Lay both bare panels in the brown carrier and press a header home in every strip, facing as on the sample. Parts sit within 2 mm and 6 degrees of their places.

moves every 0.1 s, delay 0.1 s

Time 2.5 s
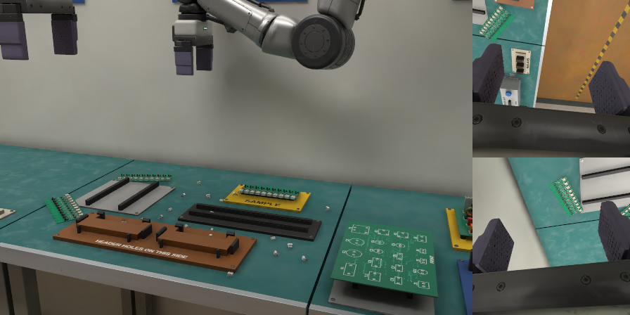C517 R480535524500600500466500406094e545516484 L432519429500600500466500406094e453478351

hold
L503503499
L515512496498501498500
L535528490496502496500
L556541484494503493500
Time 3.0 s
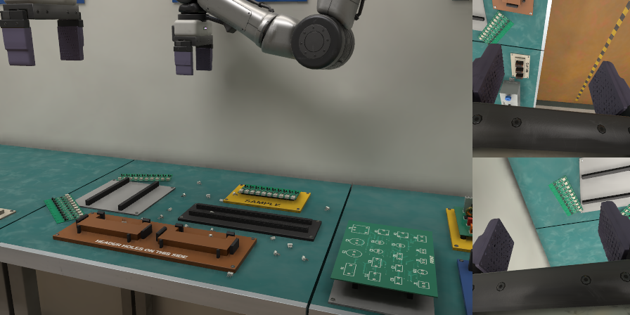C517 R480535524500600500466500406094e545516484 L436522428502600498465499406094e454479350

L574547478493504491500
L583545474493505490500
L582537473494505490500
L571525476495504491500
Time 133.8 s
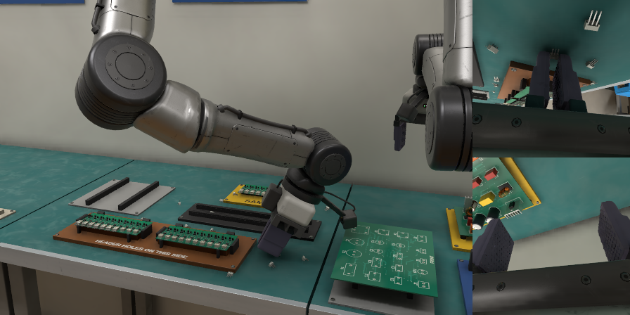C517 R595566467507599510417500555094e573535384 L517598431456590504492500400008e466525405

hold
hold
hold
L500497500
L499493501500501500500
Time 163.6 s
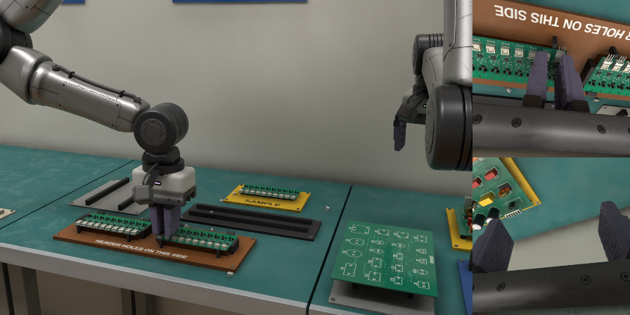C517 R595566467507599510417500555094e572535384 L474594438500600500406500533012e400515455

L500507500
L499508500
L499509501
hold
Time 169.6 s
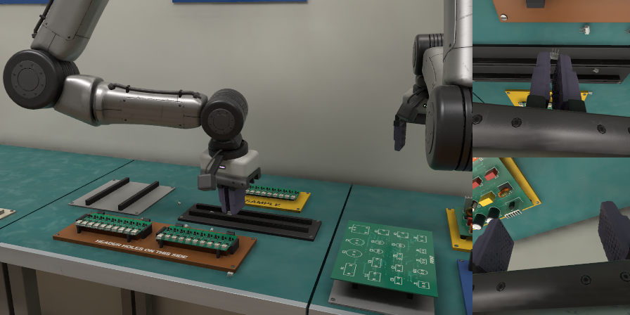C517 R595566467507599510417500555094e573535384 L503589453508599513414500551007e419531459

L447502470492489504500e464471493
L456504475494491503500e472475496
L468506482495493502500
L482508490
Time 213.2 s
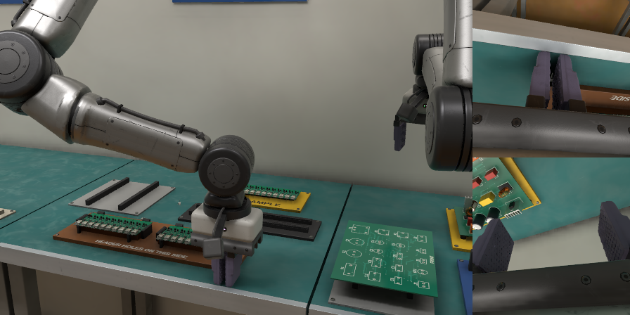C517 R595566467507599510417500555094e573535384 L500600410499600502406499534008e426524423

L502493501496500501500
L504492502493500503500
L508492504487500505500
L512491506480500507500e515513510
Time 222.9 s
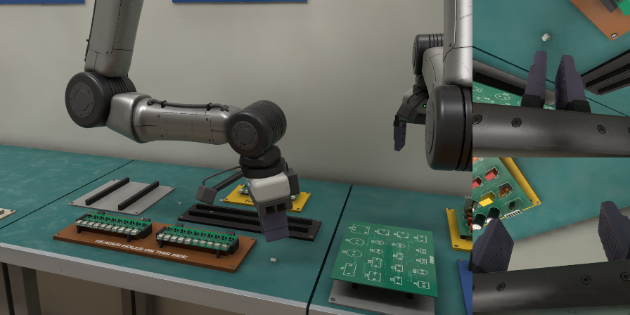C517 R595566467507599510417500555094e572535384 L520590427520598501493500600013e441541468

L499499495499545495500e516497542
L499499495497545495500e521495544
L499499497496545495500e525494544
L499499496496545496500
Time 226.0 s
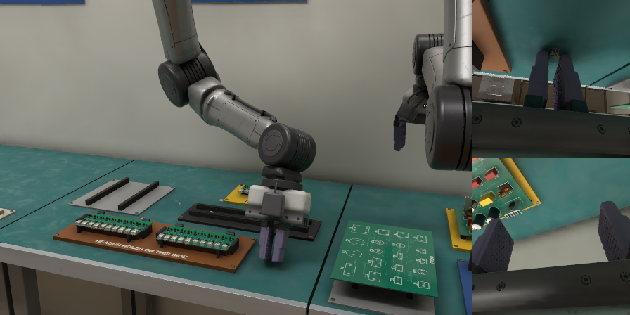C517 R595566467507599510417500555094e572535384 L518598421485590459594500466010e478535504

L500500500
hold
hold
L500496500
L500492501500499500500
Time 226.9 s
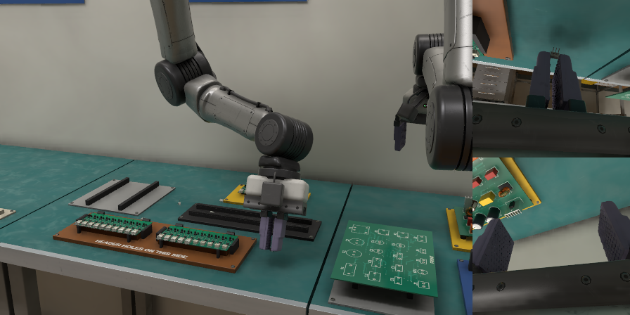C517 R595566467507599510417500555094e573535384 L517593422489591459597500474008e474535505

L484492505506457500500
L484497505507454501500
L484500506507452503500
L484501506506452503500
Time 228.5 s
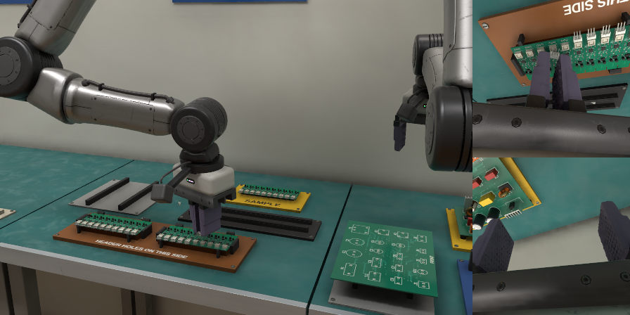C517 R595566467507599510417500555094e573535384 L491590432503600504421500562008e413526452

L493506503498480501500
L496507501499489501500
L499506500
L501505500
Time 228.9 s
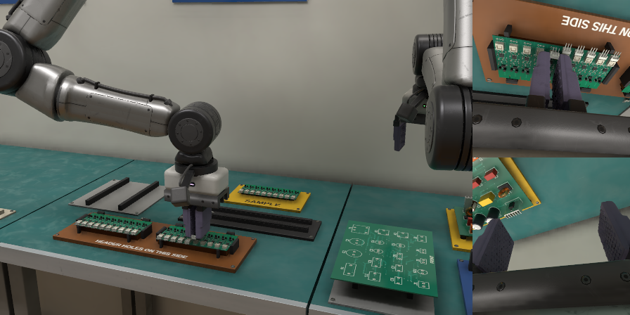C517 R595566467507599510417500555094e572535384 L487593433500600500405500532008e411523448

hold
hold
hold
L500500501
L499501501
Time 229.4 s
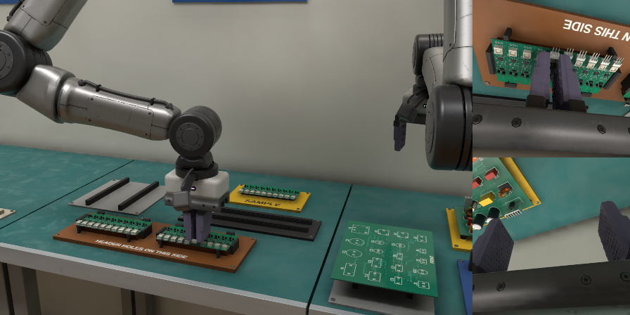C517 R595566467507599510417500555094e572535384 L488594433500600500405500532008e411524448

hold
L500501500500500500505
hold
hold
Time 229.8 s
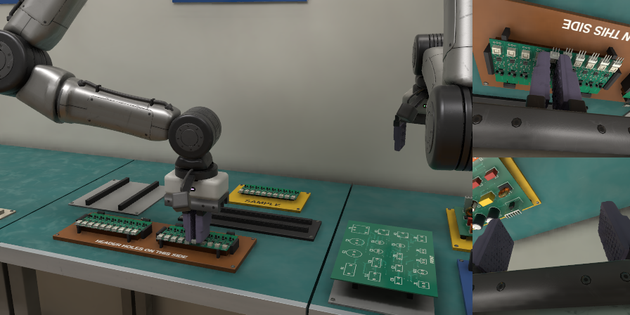C517 R595566467507599510417500555094e572535384 L488594434500600500405500532008e411524448

hold
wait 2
L500498500
L499497500
L495498500
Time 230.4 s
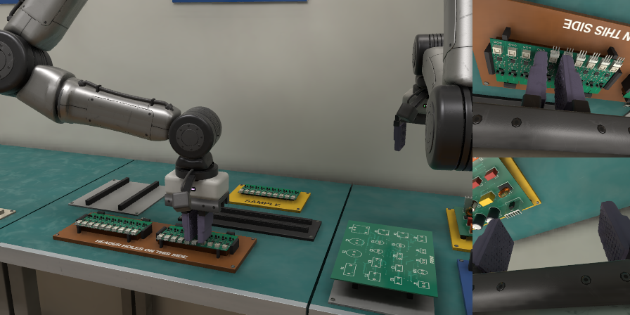C517 R595566467507599510417500555094e572535384 L488594434500600500405500532013e411524448

L493500500500501500500
L495501501
L498503500
L500506500
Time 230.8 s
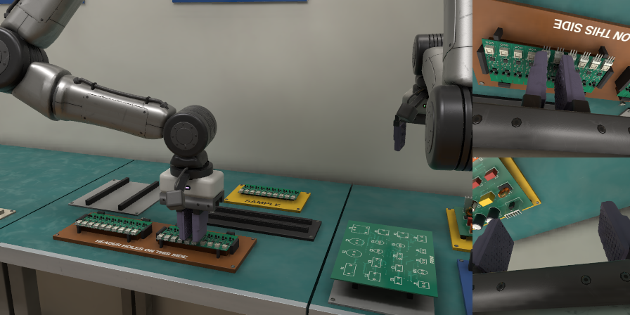C517 R595566467507599510417500555094e572535384 L485594434500600500405500533013e409522449

L500508500
L500508500
L500508500500500500500
hold
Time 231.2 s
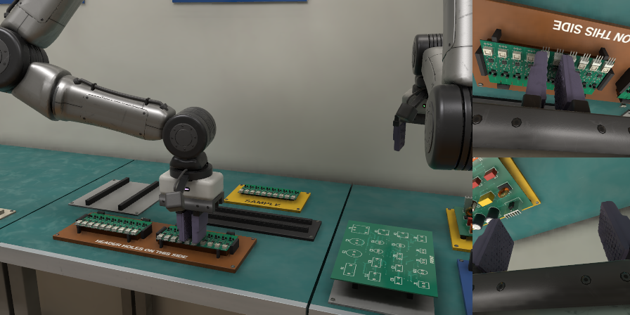C517 R595566467507599510417500555094e572535384 L485594434500600500405500533012e409522449

hold
L500501501500501500500
L501494503499501500509
L502490509495502502500
L502491517490504504500e503506522
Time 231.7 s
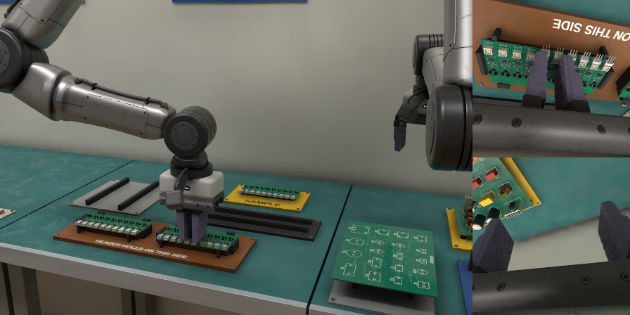C517 R595566467507599510417500555094e573535384 L485594434500600499406500533013e409522450

L504493530482506508500
L505493541475509511500
L507494549471511514500
L507496551470512516500
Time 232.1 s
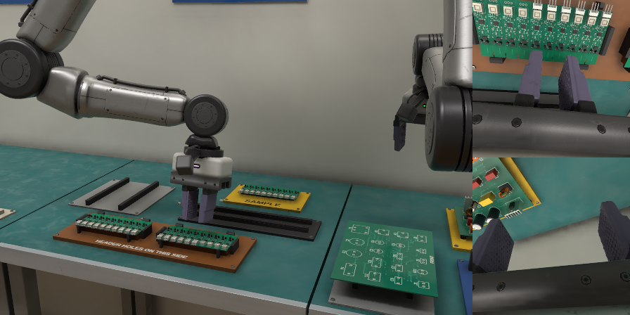C517 R595565467507599510417500555094e572535384 L487590446488596475409500542021e413527463

L507499544474510515500e538516544
L506504534479507512500e533509542
L503508520487505508500e523504531
L501509510494502504500e512501518
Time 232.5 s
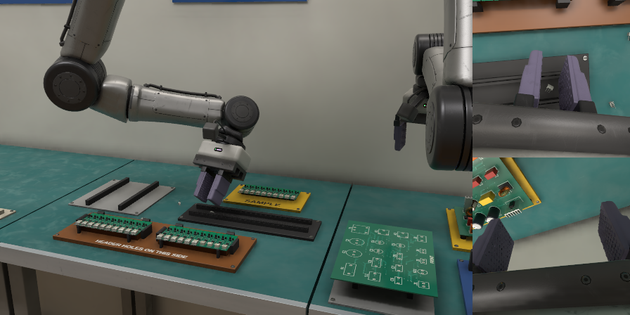C517 R595565467508599510417501555094e572535384 L490590465464575445416500555021e428533482

L500508502e505500510
L500506500e502499508
L500503500
hold
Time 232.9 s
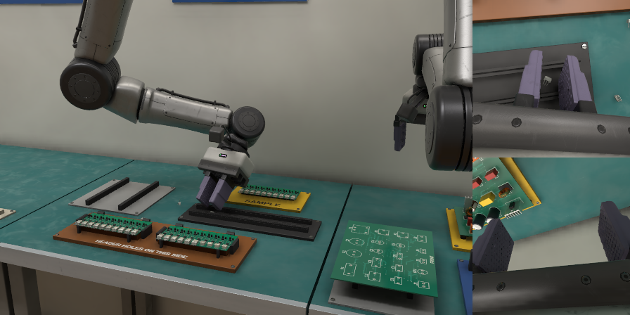C517 R595566467507599510417500555094e572535384 L490593467460571441417500557021e431534488

hold
L499501500500500500491
hold
L500500500
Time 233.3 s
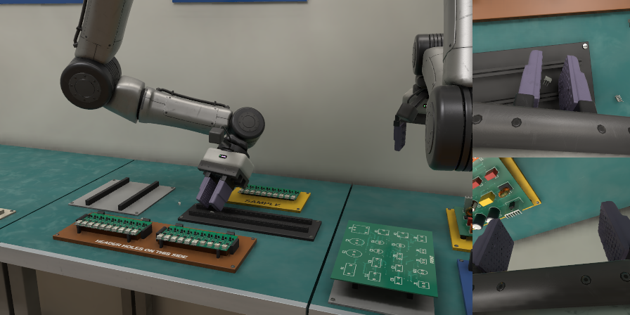C517 R595566467507599510417500555094e572535384 L490593467460571442417500556021e431533488

hold
hold
hold
hold
L500503500
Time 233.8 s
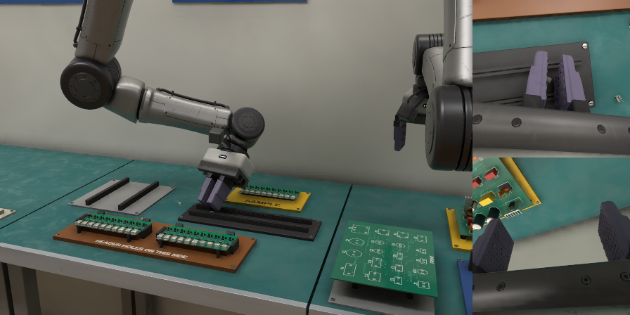C517 R595566467507599510417500555094e572535384 L490593467460571442417500556012e431533488

L500505500
L500505500
L500503500
L500502500
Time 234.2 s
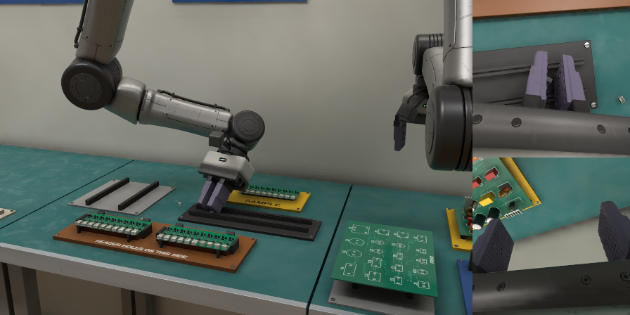C517 R595566467507599510417500555094e572535384 L490595467460571442417500556012e432534488

hold
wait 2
L500499500500500500497
hold
hold
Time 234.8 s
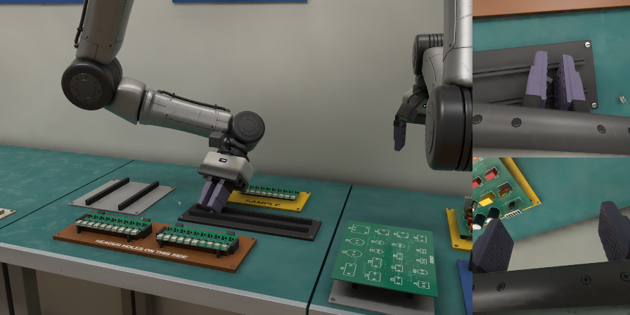C517 R595566467507599510417500555094e572535384 L490595467460571442417500556012e432534488

L500500501500500500497
hold
L500501500
L500500499500500500497
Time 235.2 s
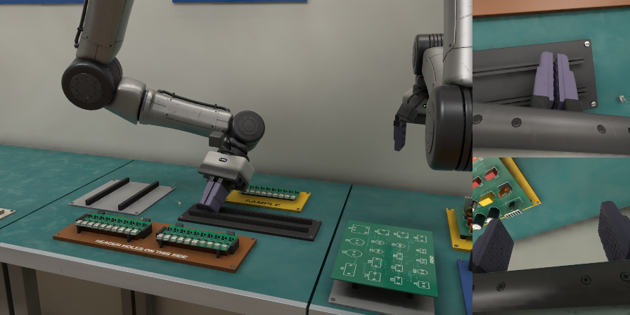C517 R595566467507599510417500555094e572535384 L490595468460571442417500556002e432534488

hold
L500500500
hold
hold
L500500500500500500513
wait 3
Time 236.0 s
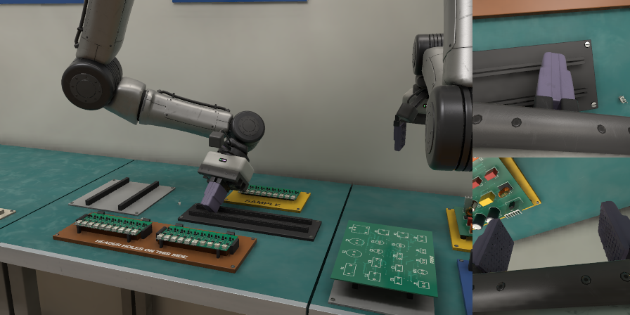C517 R595566467507599510417500555094e572535384 L490595467460571441417500556000e432534488

hold
hold
hold
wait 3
L500496500
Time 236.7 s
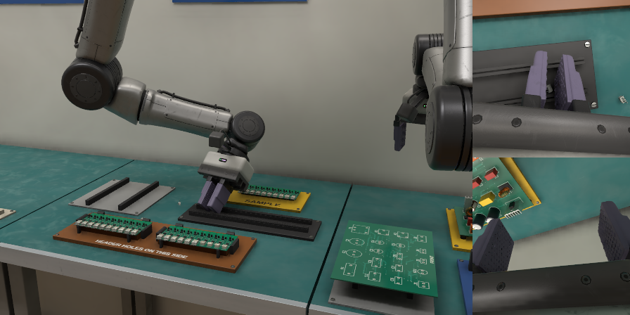C517 R595566467507599510417500555094e572535384 L490595467460571441417500556013e432534488

L500492501501498499503
L500488505503492498500
L500486508506485497500
L501488513511474495497
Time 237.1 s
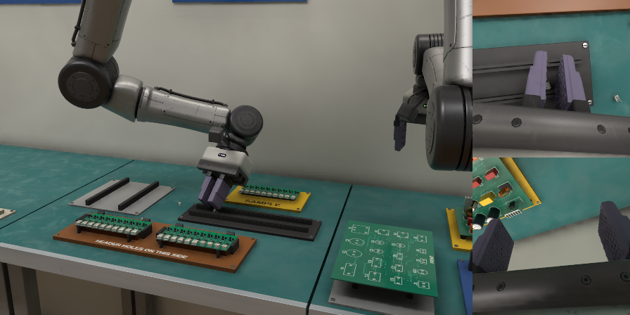C517 R595566467507599510417500555094e573535384 L490593468463572441416500554013e429533488

L501493518516465495500
L501498521519460497500
L501501522520458499500
L502502521520458502500
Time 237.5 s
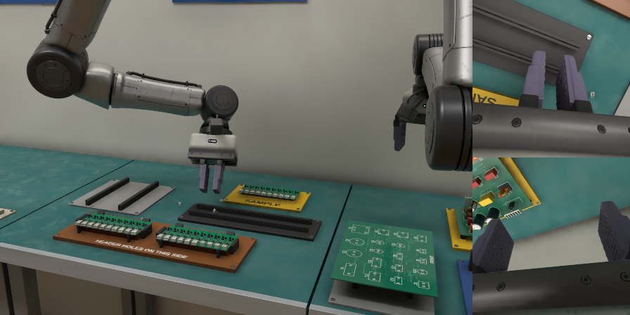C517 R595566467507599510417500555094e573535384 L490589476496586449400499507016e416526482

L502503522519458505500
L502505522518458508500
L502507521517458510500
L502510519514461511500
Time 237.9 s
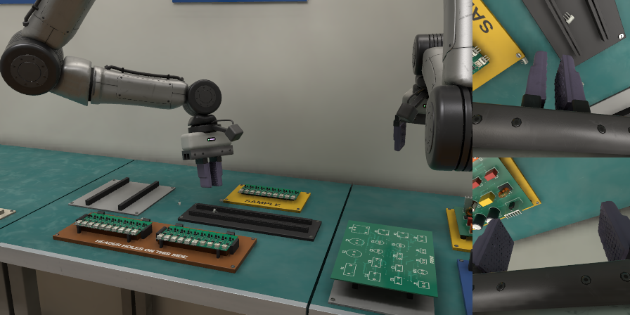C517 R595566467507599510417500555094e573535384 L491590485512597479416499446013e410524470

L502512516511467511503
L501514512507478509500
L501514506504488506500e514508494
L500511502
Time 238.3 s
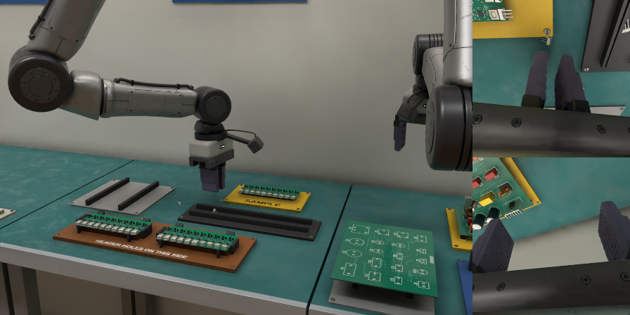C517 R595566467507599510417500555094e572535384 L491594492504600498448500415013e418530459

L500507501500499501497
L500504500
hold
hold
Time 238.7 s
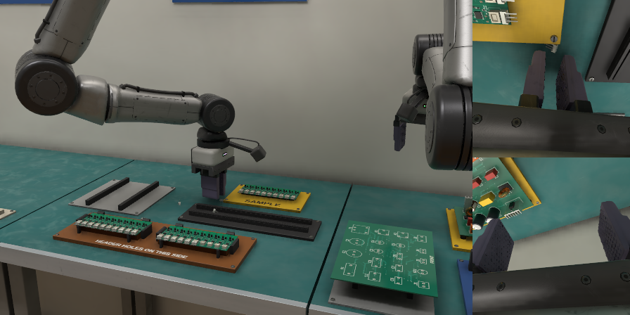C517 R595566467507599510417500555094e572535384 L491598493500600500454500411016e420531459

hold
hold
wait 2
L500502500501500500500
L500504501502500499503
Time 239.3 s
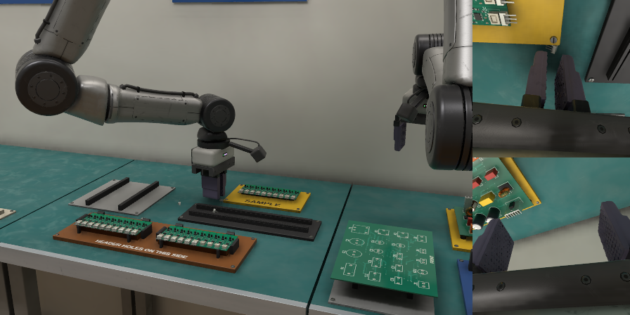C517 R595566467507599510417500555094e572535384 L491598493500600500454500411013e420531459

L500504500
L500503500
hold
L500500501500500500503
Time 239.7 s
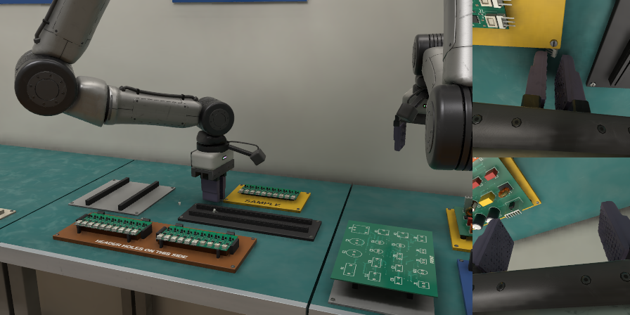C517 R595566467507599510417500555094e572535384 L491600493500600502454502411013e420531458

L500500500500500500495
hold
hold
L500500500
hold
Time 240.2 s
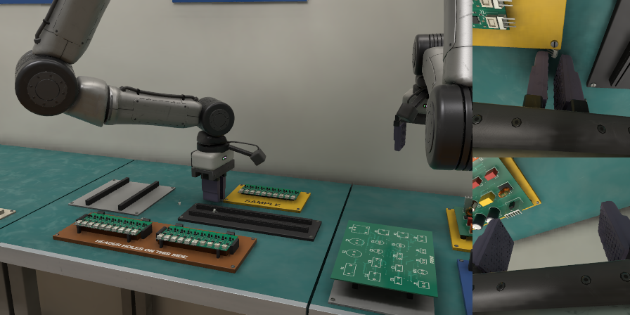C517 R595566467507599510417500555094e572535384 L492600493501600502454502411011e420531458

hold
L500500500500500500497
hold
L500500500500500500497
hold
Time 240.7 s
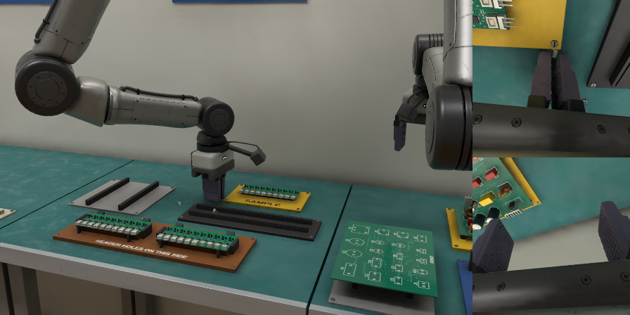C517 R595566467507599510417500555094e572535384 L491600493501600502454502411006e420531458

hold
hold
hold
L500502499500500500508
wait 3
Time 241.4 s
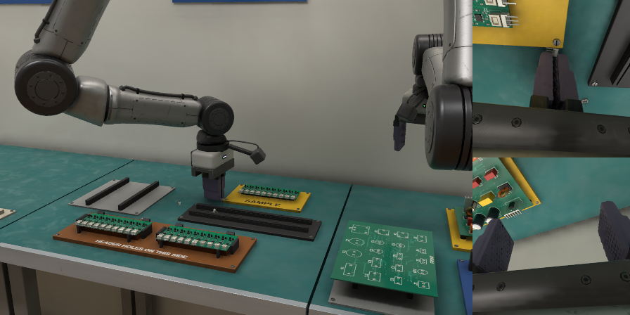C517 R595566467507599510417500555094e572535384 L492599493501600502454502411003e420531458

hold
hold
hold
L500499499
L500497499500501501500
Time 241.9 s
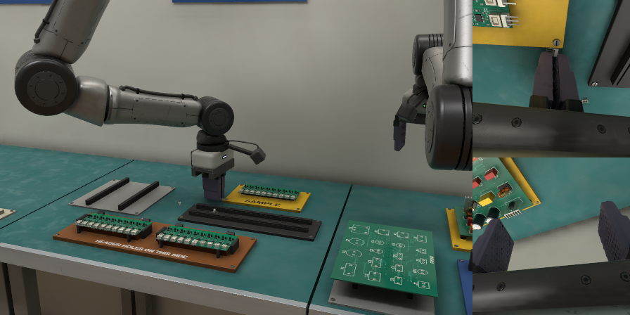C517 R595566467507599510417500555094e572535384 L492599493501600502454502411004e420531458

L499494500500504500500
L498492502500507500500
L497492504500513500500
L496493505499520500500
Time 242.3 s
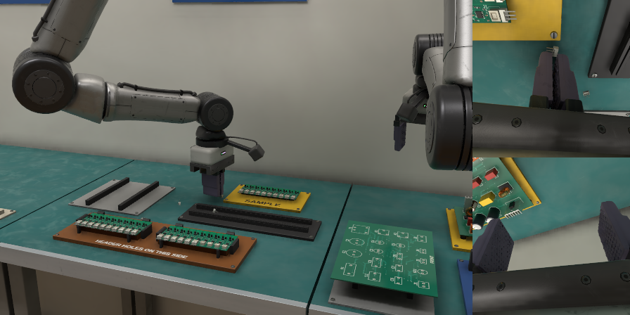C517 R595566467507599510417500555094e573535384 L491597493501600502449502414004e419530460

L494495507499528501500
L493497509500534501500e487490533
L492499509499537500500
L492501509499537500500
